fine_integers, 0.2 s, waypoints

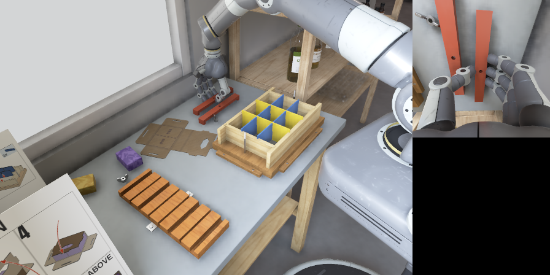R 782 -2 30, 4 1 -100, 97 25 4, 20, tips 0 -24 175, 30 20 178, 0 20 178, -30 20 178. Camera -114 569 675, 67 -39 -62, -55 -84 -6
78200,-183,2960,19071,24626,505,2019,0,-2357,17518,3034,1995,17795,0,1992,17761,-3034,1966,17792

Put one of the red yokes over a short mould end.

78211,-177,3943,19071,24624,511,500,0,-1049,16994,3034,1295,17530,0,1377,17506,-3034,1329,17526
